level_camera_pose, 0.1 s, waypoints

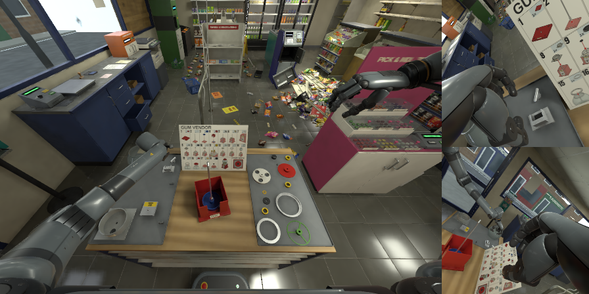R 360 239 387, -39 92 9, -90 -40 18, 33, tips 17 22 124, 26 71 125, 6 71 125, -13 40 67. L -319 628 546, -4 100 -3, 20 -2 -98, 21, tips 17 -21 108, 26 -72 109, 6 -44 75, -13 -40 67. Base. Head 0 46. Camera 812, 0 72 70, 100 0 0
R590560347461592509410460518033t500500500i500500500m500500500r500500500 L420657387496600497520498402021t500500500i500500500m500500500r500500500 B500500500 E500500

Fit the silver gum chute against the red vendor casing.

Rt500499500r500500501 L417661387497600499524500403021r500500501 B500500499
